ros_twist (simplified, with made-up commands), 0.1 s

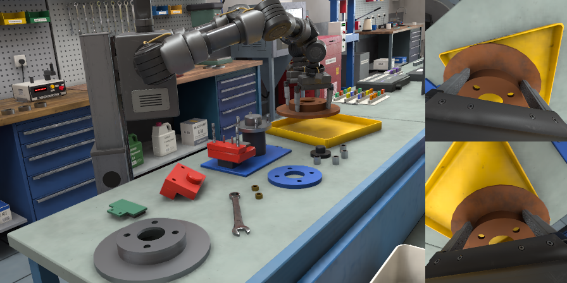R 639 -45 108, -1 12 -99, -100 -1 1, 110. L 638 62 110, -2 -12 -99, 100 2 -2, 110. Base. Camera 70 -1521 459, 12 95 -29, 99 -14 -7

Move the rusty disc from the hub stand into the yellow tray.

right_twist: {linear: {x: 0.080, y: -0.048, z: -0.087}, angular: {x: 0.00, y: 0.00, z: 0.00}}
right_gripper: {position: 0.110}
left_twist: {linear: {x: 0.080, y: -0.048, z: -0.087}, angular: {x: 0.00, y: 0.00, z: 0.00}}
left_gripper: {position: 0.110}
cmd_vel: {linear: {x: 0.000, y: 0.000}, angular: {z: 0.00}}
